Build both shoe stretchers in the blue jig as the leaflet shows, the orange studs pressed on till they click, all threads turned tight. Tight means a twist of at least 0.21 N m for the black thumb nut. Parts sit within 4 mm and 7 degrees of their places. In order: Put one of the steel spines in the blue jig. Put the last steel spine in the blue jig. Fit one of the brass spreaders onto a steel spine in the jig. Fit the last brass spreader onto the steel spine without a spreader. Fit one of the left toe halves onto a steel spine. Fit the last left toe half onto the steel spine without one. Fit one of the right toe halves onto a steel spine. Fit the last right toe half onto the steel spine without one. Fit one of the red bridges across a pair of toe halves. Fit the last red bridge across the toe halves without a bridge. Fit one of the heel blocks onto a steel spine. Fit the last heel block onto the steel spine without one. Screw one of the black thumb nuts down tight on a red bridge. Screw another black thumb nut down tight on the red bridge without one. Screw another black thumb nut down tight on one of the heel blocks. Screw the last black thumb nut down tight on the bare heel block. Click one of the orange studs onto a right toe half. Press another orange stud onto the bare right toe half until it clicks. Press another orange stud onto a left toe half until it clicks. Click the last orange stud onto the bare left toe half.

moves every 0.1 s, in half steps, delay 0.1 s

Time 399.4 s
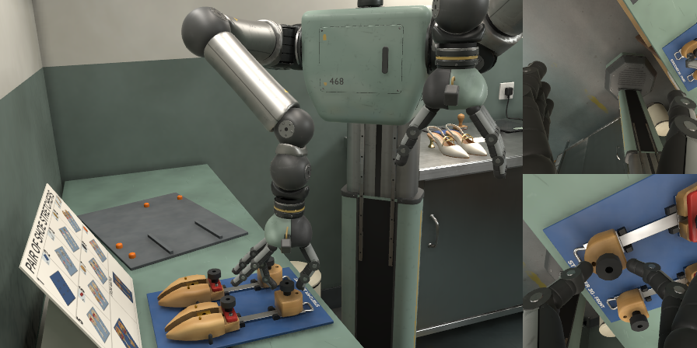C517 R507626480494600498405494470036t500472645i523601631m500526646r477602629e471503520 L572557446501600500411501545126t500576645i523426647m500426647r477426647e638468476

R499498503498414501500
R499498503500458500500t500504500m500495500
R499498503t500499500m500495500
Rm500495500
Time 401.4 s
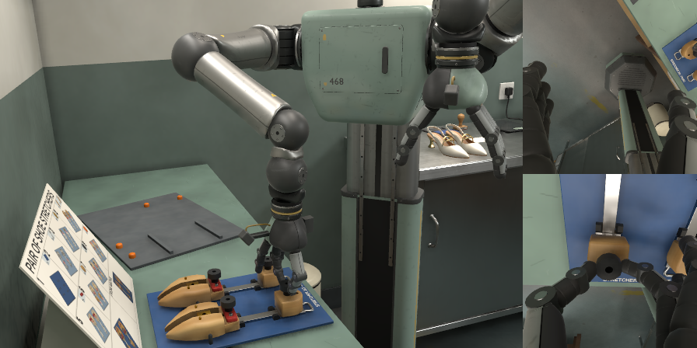C517 R507626480498600506476494597023t500478644i523579645m500518646r477580645e463519524 L572557446501600500411501545126t500576645i523426647m500426647r477426647e638468476

R499498503500618500500
R499498503499618498500e480526514
R498498501499616498500e483506511
R498498501500616500500
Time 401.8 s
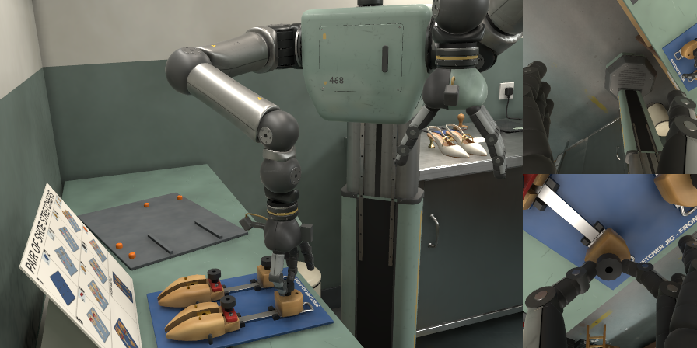C517 R507626480504600505560494580023t500478644i523579645m500518646r477579645e459524527 L572557446501600500411501545126t500576645i523426647m500426647r477426647e638468476

R498498501500618500500
R499498503500618500500e486528515
R499498503500618500500
R499498503500618500500
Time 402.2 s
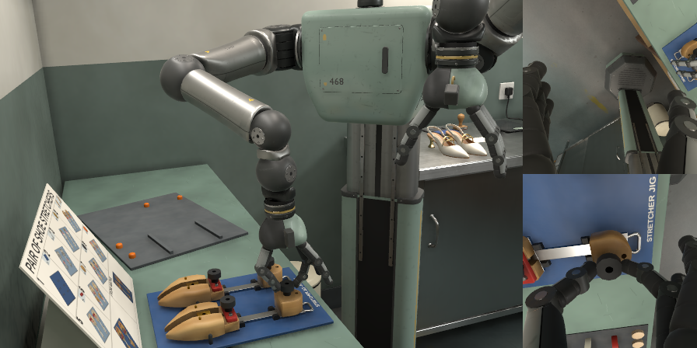C517 R507626480506600500600494505023t500478644i523579645m500518646r477579645e455530530 L572557446501600500411501545126t500576645i523426647m500426647r477426647e638468476

R498498504499616498500
R498498504499614498500e496518508
R499498503500614500500e500498500
R499500503500612500500e505492494
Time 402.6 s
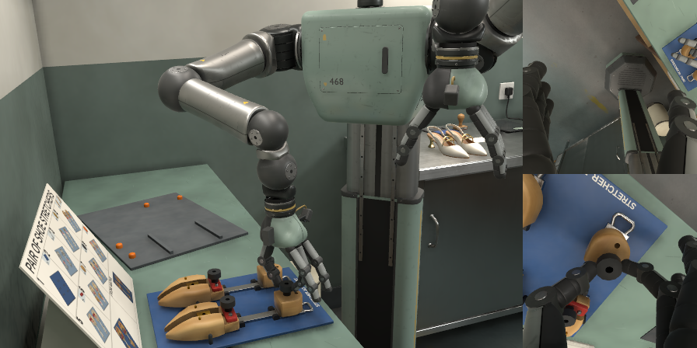C517 R507626480504600495568494427023t500478644i523579645m500519646r477579645e454533532 L572557446501600500411501545126t500576645i523426647m500426647r477426647e638468476

R499498503500612500500e505492494
R499498503500612500500e510498490
R499498503500608500500t500517494i500499500m500474488e510494490
R499498503499572498500t500507498m500488496e509482489
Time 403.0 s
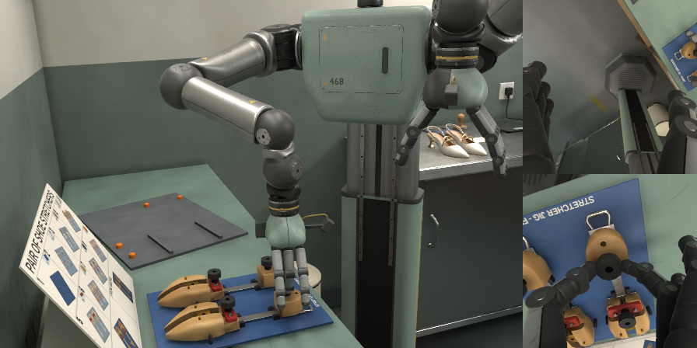C517 R507626480499600494491494401023t500478644i523579645m500518646r477579645e456532530 L572557446501600500411501545126t500576645i523426647m500426647r477426647e638468476

R499498503499524498500t500499500i500501500m500500501
R499498506500466500500i500501500m500501500e501472494
R498500504500414500500t500499500
R499500503500390500500m500500499e498466497
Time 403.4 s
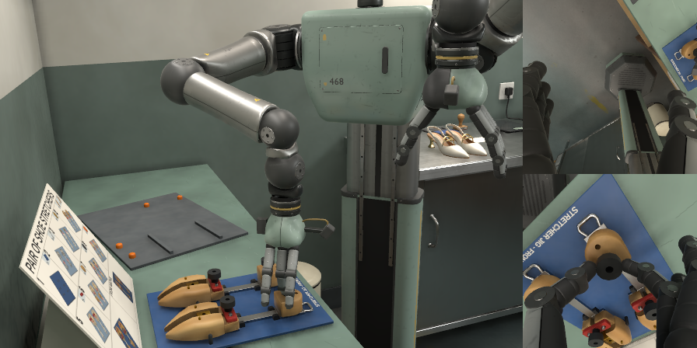C517 R507626480500600494500494400027t500476644i523579645m500521647r477579645e456526529 L572557446501600500411501545126t500576645i523426647m500426647r477426647e638468476

R499498503500388500500t500498500m500501500e497478499
R501496502500386500500t500496500m500503500
R499498503500384500500
R499500503500382500500
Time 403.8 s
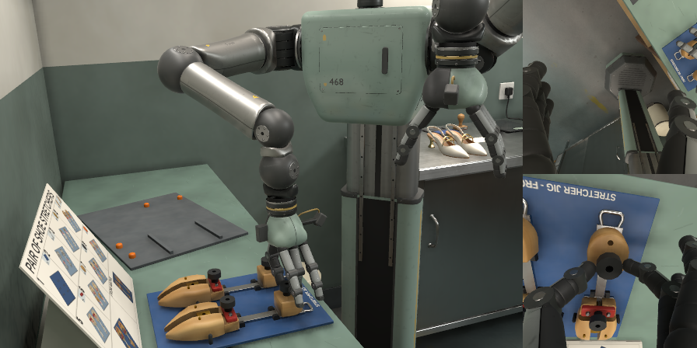C517 R507626480504600496568494427031t500474644i523579645m500523647r477579645e456521529 L572557446501600500411501545126t500576645i523426647m500426647r477426647e638468476

R501498502500382500500t500499500i500511494m500503500r500510494
R499498503500384500500i500514492r500516490e518466483
R498498501500382500500i500515491r500517489
R500496500498382501500i500513491r500513491
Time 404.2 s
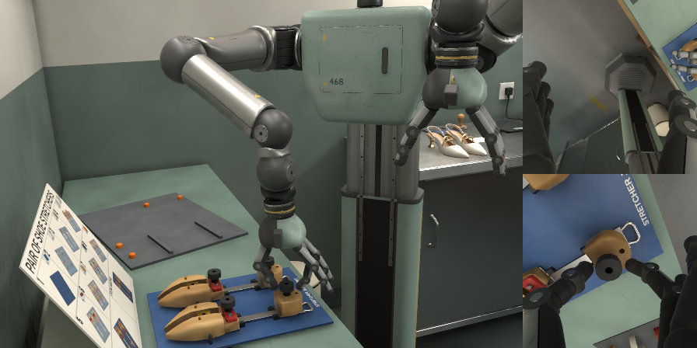C517 R507626480506600501600494506036t500472645i523589640m500526647r477589639e460515526 L572557446501600500411501545126t500576645i523426647m500426647r477426647e638468476

R499498503498384501500i500511492r500510493e531468481
R499498503500386500500i500508493
R499498503500384500500r500504497
R499498503500382500500i500502498e529484485
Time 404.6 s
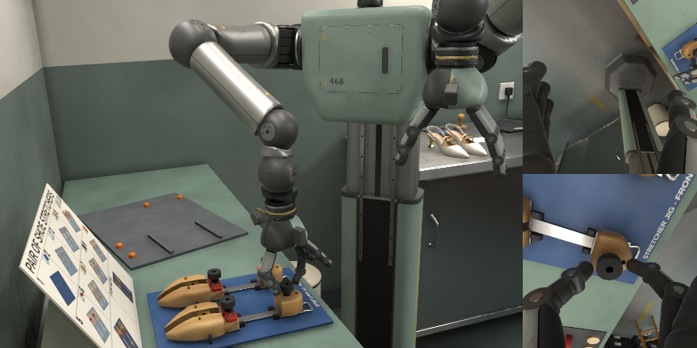C517 R507626480503600506550494586036t500472645i523600632m500526647r477601631e466508522 L572557446501600500411501545126t500576645i523426647m500426647r477426647e638468476

R499498503500384500500i500504496e518498490
R499500503500382500500i500504496e516500491
R499500503498382501500e514498493
R499498503498384501500i500504496e513496494
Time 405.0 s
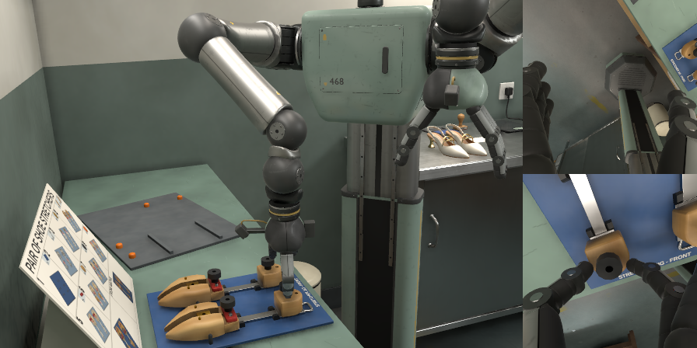C517 R507626480498600506476493597036t500472645i523599632m500526647r477602630e470507520 L572557446501600500411501545126t500576645i523426647m500426647r477426647e638468476

R499498503500382500500i500504496e511494495
R499498503500382500500i500504496e508494497
R499498503500384500500e500500500
R501498504500384500500e492506503
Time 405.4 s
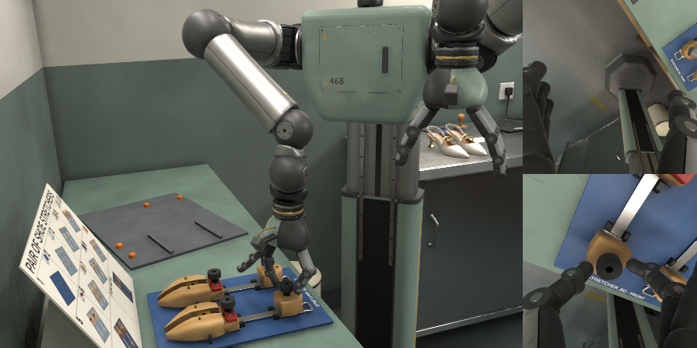C517 R507626480494600503410494542036t500472645i523599633m500526647r477602629e471505520 L572557446501600500411501545126t500576645i523426647m500426647r477426647e638468476

R501498504500384500500m500499500
R499500503500384500500t500503501i500504496m500495500
R499498503498384501500t500504501
R501498504499416498500t500504500m500495500
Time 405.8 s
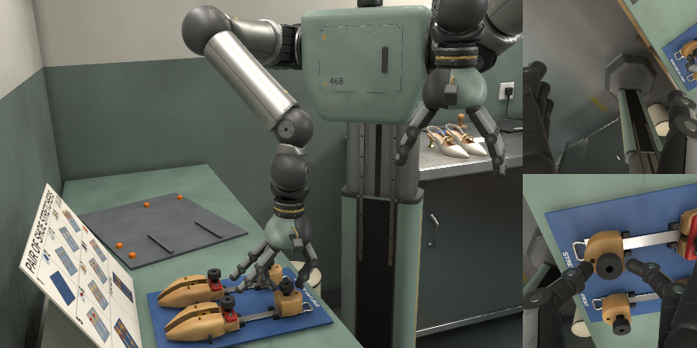C517 R507626480494600498409494458033t500473645i523598633m500524647r477602629e473501520 L572557446501600500411501545126t500576645i523426647m500426647r477426647e638468476

R499498503499462498500t500505500m500495500
R497498502500492500500t500506500m500499500
hold
Rt500505498i500504496m500491497
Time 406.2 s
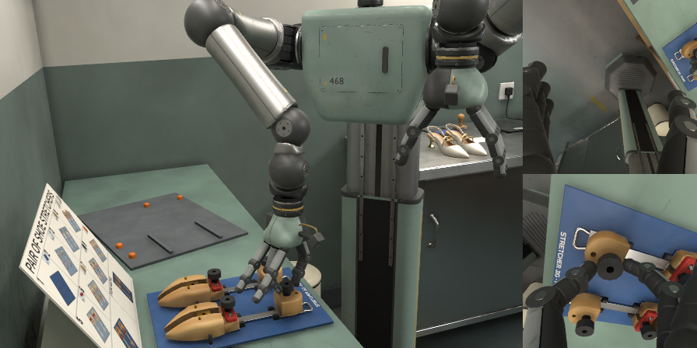C517 R507626480495600496424494435027t500477645i523598633m500522647r477602629e473499520 L572557446501600500411501545126t500576645i523426647m500426647r477426647e638468476

Rt500512495i500501499m500479492r500497502
Rt500520491i500498502m500468485r500494505
R499498503500536500500t500521491i500496503m500468485r500494505
R499498503500584500500t500521491i500495504r500494505
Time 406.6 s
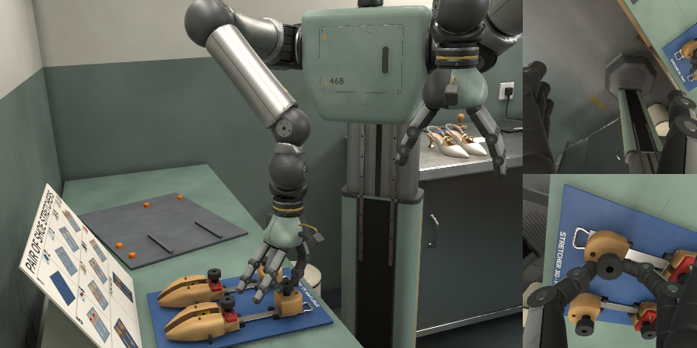C517 R507626480495600497418494443023t500478645i523595635m500519646r477598633e473500520 L572557446501600500411501545126t500576645i523426647m500426647r477426647e638468476

R499498503500610500500i500495504r500494505
R499498503500616500500i500494504r500493505
R499498503500616500500i500496502r500493505
R501498504499620498500
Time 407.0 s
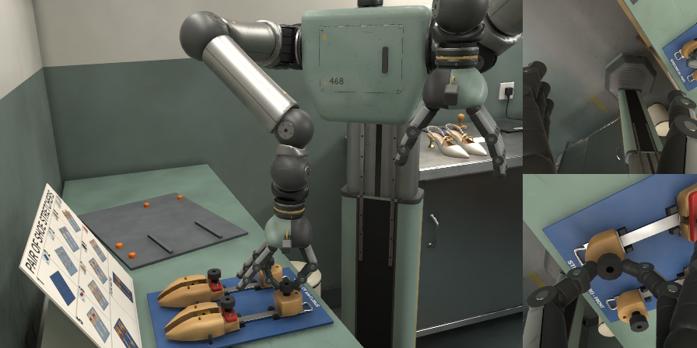C517 R507626480494600502403494524023t500479645i523589640m500519646r477591639e469508521 L572557446501600500411501545126t500576645i523426647m500426647r477426647e638468476

R501498504500618500500i500496502r500495503
R501498504500618500500i500494504
R501498504500616500500
R499498503500616500500i500495503r500497501e484534509
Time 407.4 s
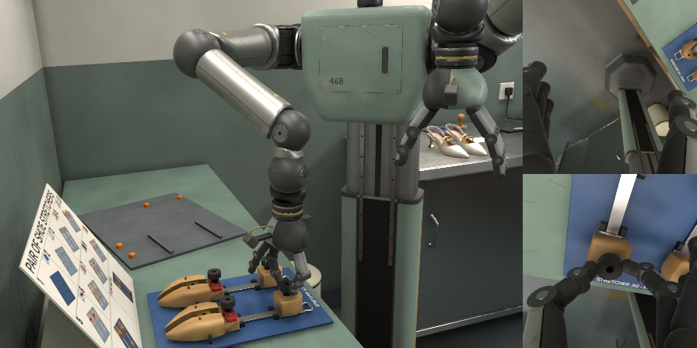C517 R507626480497600506457494590023t500479645i523584643m500519646r477586642e465517523 L572557446501600500411501545126t500576645i523426647m500426647r477426647e638468476

R499498503500618500500i500499500r500497501
R499498503499618498500
R499498503499616498500i500500499r500496502
R499498503500618500500i500498501r500495502e485528513
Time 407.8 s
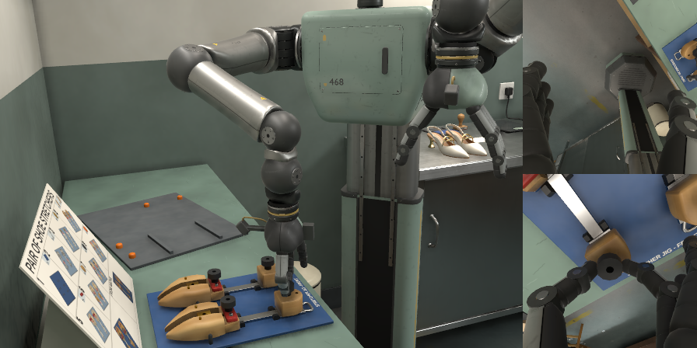C517 R507626480503600505543494590023t500479644i523582643m500519646r477582643e460524526 L572557446501600500411501545126t500576645i523426647m500426647r477426647e639468476

R499498503500616500500i500496502
R499498503500616500500
R499498503500618500500
R499498503500618500500
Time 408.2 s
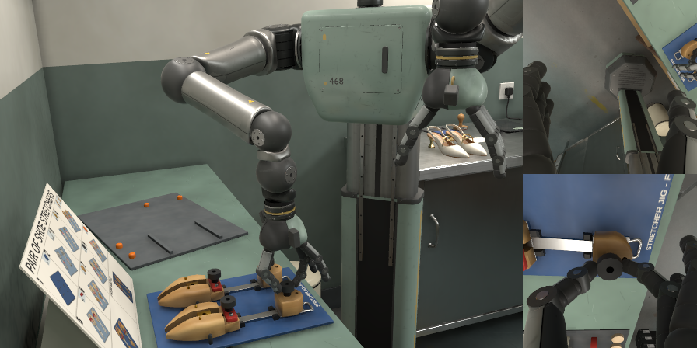C517 R507626480506600502597494525023t500479644i523579645m500519646r477578645e456531530 L572557446501600500411501545126t500576645i523426647m500426647r477426647e638468476

R499498503500616500500e491506508
R499498503500614500500e495498503
R499498503500614500500
R501498502499612498500e499510503
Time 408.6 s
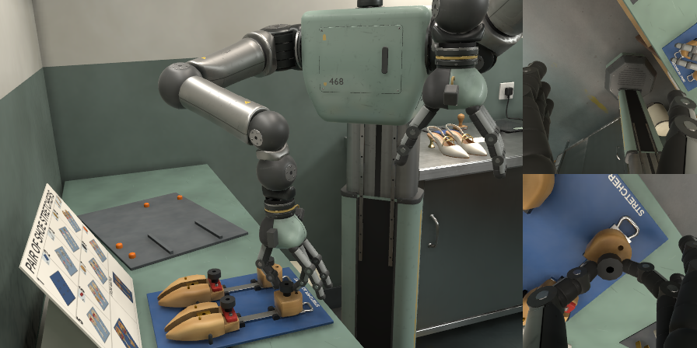C517 R507627480504600497582495443023t500479644i523579645m500519646r477578645e454533532 L572557446501600500411501545126t500576645i523426647m500426647r477426647e638468476

R499498503499614498500e502500499
R499498503500612500500e507494493
R499500503500610500500e509496492
R499500503500612500500e512498489
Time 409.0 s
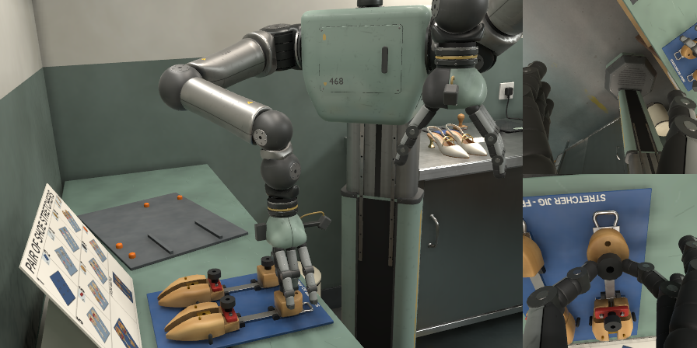C517 R507627480500600494512494401023t500479644i523579645m500519646r477578645e455533531 L572557446501600500411501545126t500576645i523426647m500426647r477426647e638468476

R499498503500594500500t500513496m500480493e513488487
R499498503500550500500t500502499m500496499
R499498503499496498500t500499500m500501500
R499498503499438498500
